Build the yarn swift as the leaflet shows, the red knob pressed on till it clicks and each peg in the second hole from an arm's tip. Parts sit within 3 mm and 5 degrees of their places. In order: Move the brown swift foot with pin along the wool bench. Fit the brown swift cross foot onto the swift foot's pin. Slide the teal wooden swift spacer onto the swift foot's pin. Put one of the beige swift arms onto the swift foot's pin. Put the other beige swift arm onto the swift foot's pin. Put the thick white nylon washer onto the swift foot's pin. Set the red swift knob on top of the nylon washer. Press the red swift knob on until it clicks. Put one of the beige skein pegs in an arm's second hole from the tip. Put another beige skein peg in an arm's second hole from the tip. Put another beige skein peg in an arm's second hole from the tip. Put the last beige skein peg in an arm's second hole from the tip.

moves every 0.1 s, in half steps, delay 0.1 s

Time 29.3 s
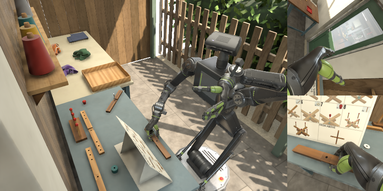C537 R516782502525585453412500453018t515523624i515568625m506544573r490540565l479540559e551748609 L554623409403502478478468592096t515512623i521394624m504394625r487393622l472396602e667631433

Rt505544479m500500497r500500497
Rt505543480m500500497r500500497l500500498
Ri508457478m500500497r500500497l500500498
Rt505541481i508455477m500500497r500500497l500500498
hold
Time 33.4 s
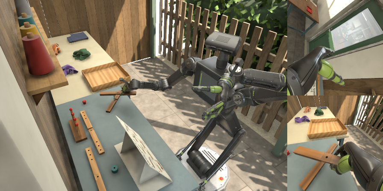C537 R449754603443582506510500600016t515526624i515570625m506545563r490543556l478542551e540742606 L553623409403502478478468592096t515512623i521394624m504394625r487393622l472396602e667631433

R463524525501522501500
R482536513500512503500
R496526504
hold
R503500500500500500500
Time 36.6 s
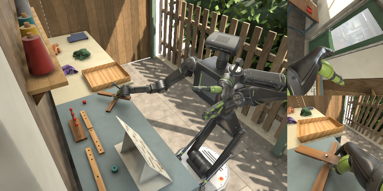C537 R440767610445581520530497595016t517526624i515570625m506545563r490543556l478542551e532738595 L553623409403502478478468592096t515512623i521394624m504394625r487393622l472396602e667631433

R503510500t504540481
R501510501
R501512501
R501512499
R503512500
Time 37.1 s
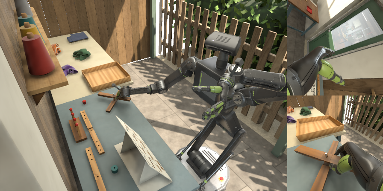C537 R440770610445581520530497595016t516526624i515570625m506545563r490543556l478542551e532739595 L553623409403502478478468592096t515512623i521394624m504394625r487393622l472396602e667631433

R503510500
R503510500
R503510500
R503512500
R501512499
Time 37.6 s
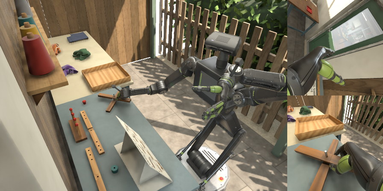C537 R440773610445581520530497595016t516526624i515570625m506545563r490543556l478542551e532739594 L553623409403502478478468592096t515512623i521394624m504394625r487393622l472396602e667631433

R501510499
R501510501
R501512501t503540481
R503512500
R503510500
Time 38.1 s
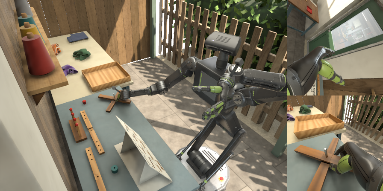C537 R440776610445581520530497595016t516526624i515570625m506545563r490543556l478542551e533739594 L553623409403502478478468592096t515512623i521394624m504394625r487393622l472396602e667631433

R503512500
R501500501500500500500
R501500501t503540481i509454477
hold
hold
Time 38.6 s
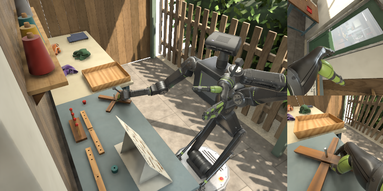C537 R440776610445581520530497595016t515527624i514571625m506545563r490543556l478542551e533740594 L553623409403502478478468592096t515512623i521394624m504394625r487393622l472396602e667631433

hold
R503498500
hold
R503498500
R503496500
R501496501
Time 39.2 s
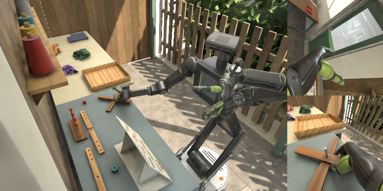C537 R440776610445581520530497595016t514527623i514571625m506545563r490543556l478542551e533740594 L553623409403502478478468592096t515512623i521394624m504394625r487393622l472396602e667631433

hold
hold
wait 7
R503500500499498499500
R501502501499496499500
R501506501
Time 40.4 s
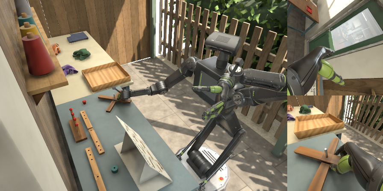C537 R440776610445582519530497595016t514527623i514571625m506545563r490543556l478542551e533740594 L553623409403502478478468592096t515512623i521394624m504394625r487393622l472396602e667631433

R503510500
R503512500
R503510500
R503510500
R503510500
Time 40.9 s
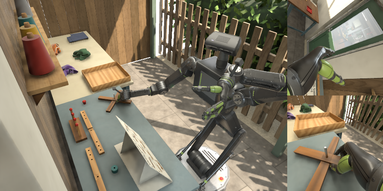C537 R440778610445582519529497596016t514527623i514571625m506545563r490543556l478542551e533740594 L553623409403502478478468592096t515512623i521394624m504394625r487393622l472396602e667631433

R503510500
R501510501
R501510501
R500508500
R501510499
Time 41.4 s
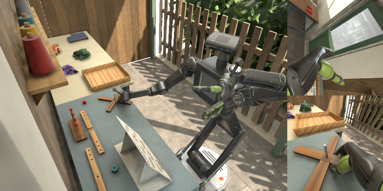C537 R440780610445582519529497596016t514527623i514571625m506545563r490543556l478542551e533740593 L553623409403502478478468592096t515512623i521394624m504394625r487393622l472396602e667631433

R501512499
R501502501500500500500
hold
hold
hold
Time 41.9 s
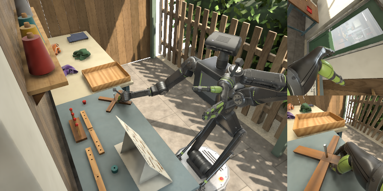C537 R440780610445581519529497596016t514527623i514571625m506545563r490543556l478542551e533740593 L553623409403502478478468592096t515512623i521394624m504394625r487393622l472396602e667631433

hold
hold
Rt503534485i507459482
R500502500499500499500t501515496i503482496
Rt500499500i500501500
Rt500498500i499503500
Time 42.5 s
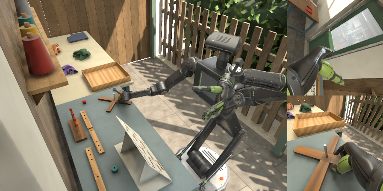C537 R440780610445581519529497596016t514527623i515571625m506545563r490543556l478542551e533740593 L553623409403502478478468592096t515512623i521394624m504394625r487393622l472396602e667631433

Rt500496500i499505500
Rt500490500i500507500m500499504r500498504l500499503
R503502500i500506500m500498507r500499503
Rt500492501i501500500m500499509r500498507l501498506
R501500501r500500504l501499503
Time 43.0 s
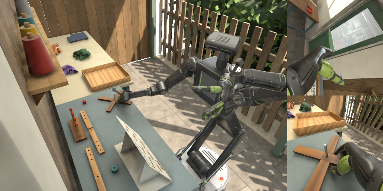C537 R440781610446582518529497596029t515518624i515579625m506543566r490542559l478541553e533740593 L553623409403502478478468592096t515512623i521394624m504394625r487393622l472396602e667631433

R503484500m500501504r500500504
R507462499m500500503r500500502l500500502
R517442495500496506500t500503500m500500502r500500502
R529430487500490508500r500500502
R541436479501482513500t500503500l500500502
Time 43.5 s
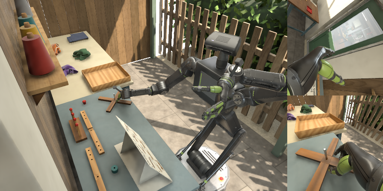C537 R441773609444581517527498596031t515514625i515577625m506543574r490541564l478540557e535742596 L553623409403502478478468592096t515512623i521394624m504394625r487393622l472396602e667631433

R550450471499476517500r500499501
R555460469499474520500l501500501e561526550
R555460469499472520500r500499501
R554462467501472518500
R553462466501474518500
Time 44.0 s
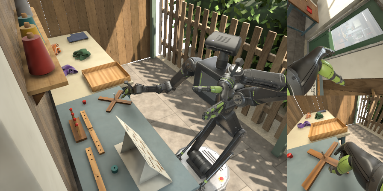C537 R455758600430572503505501600028t515517625i515577625m506543574r490540566l479539559e551749608 L554623409403502478478468592096t515512623i521394624m504394625r487393622l472396602e667631433

R550464468498474518500
R547466471499476517500e548500541
R539474478499480514500
R528482483498484510500
R516490491500492506500
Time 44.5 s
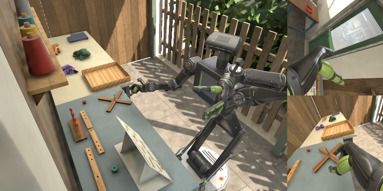C537 R467748591421560485481501598028t515517625i515576625m506543574r490540566l479540559e564750618 L554623409403502478478468592096t515512623i521394624m504394625r487393622l472396602e667631433

hold
hold
hold
R500502500
B502499501
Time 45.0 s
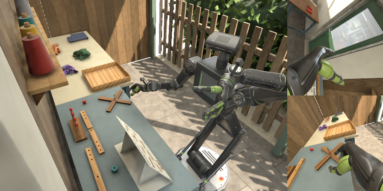C537 R469747589421558482478500598028t515517625i515576625m506543574r490540566l479540559e566750620 L554623409403502478478468592096t515512623i521394624m504394625r487393622l472396602e667631433

B508496505
B518491511
B529486517
B538481523
B546477528
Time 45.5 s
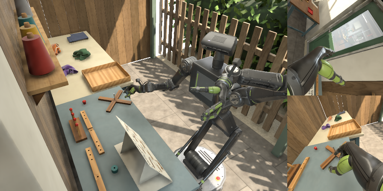C537 R458746583421558479474500597028t515517625i515576625m506543574r490540566l479540559e555750617 L550623406403502474475468591096t515512623i521394624m504394625r487393622l472396602e662631434

B552475531
B556473533
B557473535
B557473535
B555474533
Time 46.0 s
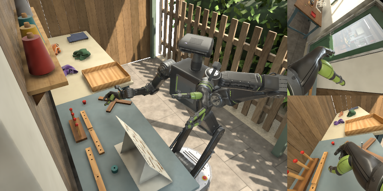C537 R420747560425558469462501593028t515517625i515576625m506543574r490540566l479540559e515750607 L533623396408502462463468587096t515512623i521394624m504394625r487393622l472396602e642631438

B550476530
B543479526
B535483521
B525488516
B515493509
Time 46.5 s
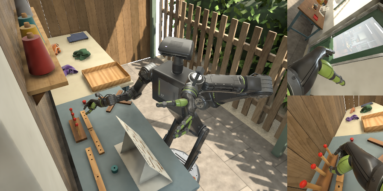C537 R392747537428558462453501588028t515517625i515576625m506543574r490540566l479540559e480750593 L520623385412502453455468583096t515512623i521394624m504394625r487393622l472396602e625631438

hold
hold
R511502490500492500500t500498500i500502500 B500500500
R514508475500482500500t500494500i500506500
R514514462501472502500
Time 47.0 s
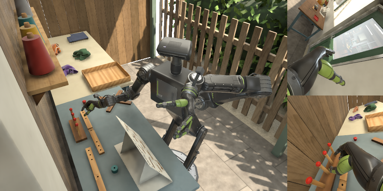C537 R391747533430558458448500586029t515516625i515577625m506543574r490540566l479540559e475750591 L521623385412502452454468583096t515512623i521394624m504394625r487393622l472396602e622631438

R520516454501468502500
R526516454500466500500e503486530
R528514453500464500500e497482530
R528514453501462502500e496484529
R525514452501462502500e495484525
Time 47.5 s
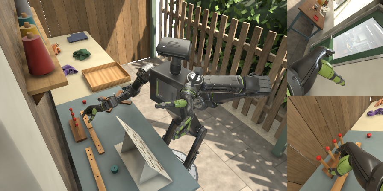C537 R398751520446558439424499565037t515511625i515582625m506543574r490540566l479540559e476747597 L520623384412502452454468583096t515512623i521394624m504394625r487393622l472396602e622631438

R524514450500464500500e488482521
R524514450500464500500e485480519
R524512450500464500500e481480516
R524506450498464501500e476478514
R524502450498464501500
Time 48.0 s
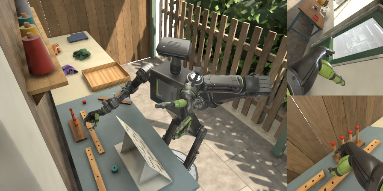C537 R406754505470558424407499536037t515511625i515582625m506543574r490540566l479540559e473743602 L520623384412502452454468583096t515512623i521394624m504394625r487393622l472396602e622631438

R524502450498462501500
R524502450498462501500
R523500448500464500500
R523500448500464500500
R525500447498464501500
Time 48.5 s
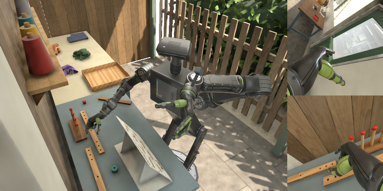C537 R414754491498558419400498502037t515511625i515582625m506543574r490540566l479540559e464737602 L520623384412502452454468583096t515512623i521394624m504394625r487393622l472396602e622631438

R525502447498464501500
R524502446500462500500
R524500446500462500500
R524502446498464501500
R526508445501464502500
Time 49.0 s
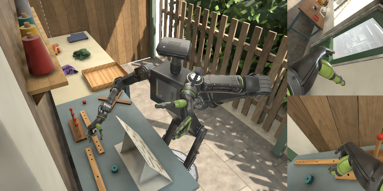C537 R422755476526557422406498467037t515511625i515582625m506543574r490540566l479540559e451729597 L520623384412502452454468583096t515512623i521394624m504394625r487393622l472396602e622631438

R528514444503464501500
R526520445504464503500
R527526446504464503500
R524528450504466503500
R520526454504470504500e472480438
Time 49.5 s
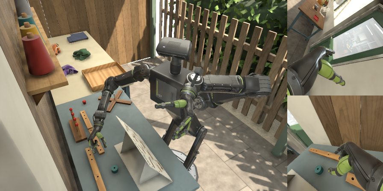C537 R430760462550559437422499437037t515511625i515582625m506543574r490540566l479540559e438720583 L520623384412502452454468583096t515512623i521394624m504394625r487393622l472396602e622631438

R519526453504472504500e494516438
R524532450504468504500
R527532446504466504500
R530534447504466503500
R530536456504472503500
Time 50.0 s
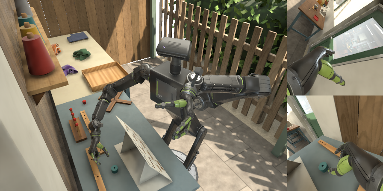C537 R437768448565563457445499417037t515511625i515582625m506543574r490540566l479540559e436724564 L520623384412502452454468583096t515512623i521394624m504394625r487393622l472396602e622631438

R527536469503482501500
R518528482501490502500
R509514496
hold
hold
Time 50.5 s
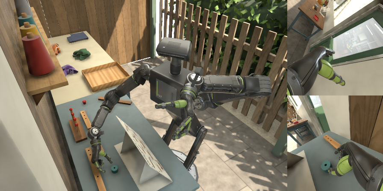C537 R442774443569564466456500410037t515511625i515582625m506543574r490540566l479540559e441729551 L520623384412502452454468583096t515512623i521394624m504394625r487393622l472396602e622631438

hold
hold
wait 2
R519512506
R538522510
R544524507
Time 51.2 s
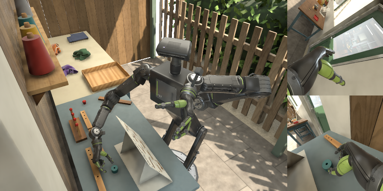C537 R445776443569564466456500410037t515511625i515582625m506543574r490540566l479540559e441730552 L520623384412502452454468583096t515512623i521394624m504394625r487393622l472396602e622631438

R538518499
R523510497
hold
hold
hold
hold
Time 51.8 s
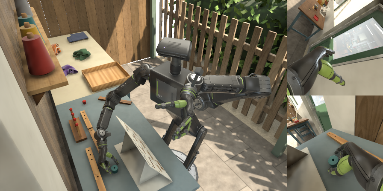C537 R451779443569564466456500410037t515511625i515582625m506543574r490540566l479540559e442732553 L520623384412502452454468583096t515512623i521394624m504394625r487393622l472396602e622631438

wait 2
R499502503t500506500i500495500
R500502504
R500502504t500506500i500495500
Rt500504500i500495500
Rt500504500i500495500
Rt500504500i500495500
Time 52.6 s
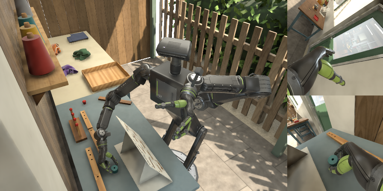C537 R451779444569564466456500410027t515518625i515576625m506543574r490540566l479540559e442732554 L520623384412502452454468583096t515512623i521394624m504394625r487393622l472396602e622631438

Rt500505500i500495500
Rt500501500i500499500
Rt500506499i500494499m500500499r500500499
Rt501511498i501489498m500500497r500500497l500500498
Rt501515497i501485497
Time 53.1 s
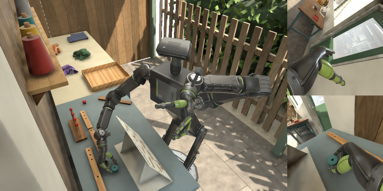C537 R451779444569564466456500410023t515520625i515573626m506543574r490540566l479540559e442732554 L520623384412502452454468583096t515512623i521394624m504394625r487393622l472396602e622631438

Ri502486497m500500497r500500497l501500497
Rt501516496i502485496m500500497r500500497
Rm500500497l501501498
Rm500500497r500500497l500500498
Rm500500497l500500498
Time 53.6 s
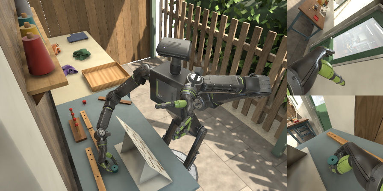C537 R451779444569564466456500410021t515522624i515571625m507543569r490540562l479540556e442732553 L520623384412502452454468583096t515512623i521394624m504394625r487393622l472396602e622631438

R501500502m500500497r500501497l500500498
R501494502
R499486503m500500497r500501498l500501498e488482504
R497468504500502500500
R495448507m500501498r500501498l500501498
